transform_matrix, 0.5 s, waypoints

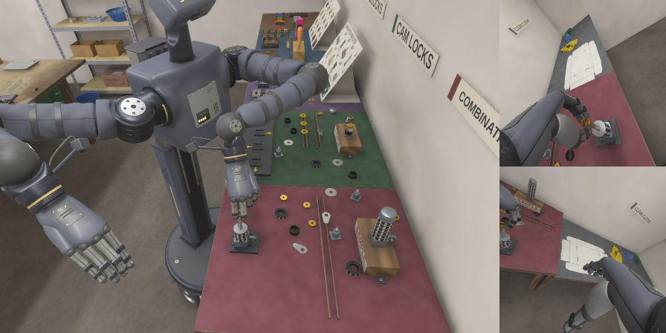R 330 -500 273, 0 0 -100, 100 9 0, 96, tips 15 -12 123, 21 106 124, 4 106 125, -13 107 122, -28 104 102. L 402 -199 150, 0 0 -100, -76 65 1, 13, tips 16 -34 124, 24 -62 125, 6 -62 125, -10 -42 56, -22 -42 51. Camera 759 -568 753, -48 58 -66, 79 60 -5
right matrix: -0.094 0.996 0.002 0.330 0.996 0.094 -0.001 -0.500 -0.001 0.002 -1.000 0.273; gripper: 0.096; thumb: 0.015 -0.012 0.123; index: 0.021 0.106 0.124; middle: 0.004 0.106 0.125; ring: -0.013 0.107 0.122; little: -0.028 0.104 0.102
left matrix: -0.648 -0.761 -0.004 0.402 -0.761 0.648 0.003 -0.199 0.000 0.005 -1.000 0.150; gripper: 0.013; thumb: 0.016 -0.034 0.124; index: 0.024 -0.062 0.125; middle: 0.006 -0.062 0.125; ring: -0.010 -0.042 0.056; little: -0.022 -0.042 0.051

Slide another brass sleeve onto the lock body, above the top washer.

left matrix: -0.648 -0.761 -0.003 0.403 -0.761 0.648 0.002 -0.200 0.000 0.003 -1.000 0.132; gripper: 0.000; thumb: 0.016 -0.042 0.121; index: 0.023 -0.058 0.124; middle: 0.006 -0.057 0.123; ring: -0.010 -0.043 0.056; little: -0.021 -0.042 0.051
